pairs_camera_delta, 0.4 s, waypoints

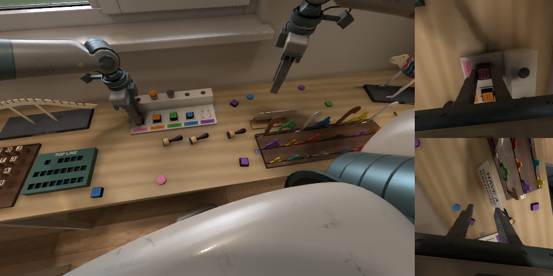R 233 -185 536, 1 52 85, -36 79 -49, 50. L -283 -84 646, 1 52 85, -15 -84 52, 31. Base. Camera 548, 0 -52 -85

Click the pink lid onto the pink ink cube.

R: position x=+0 y=+0 z=+0 | L: position x=+0 y=+9 z=+14 rotation rx=+0.0 ry=+0.0 rz=-0.1 grip=-10
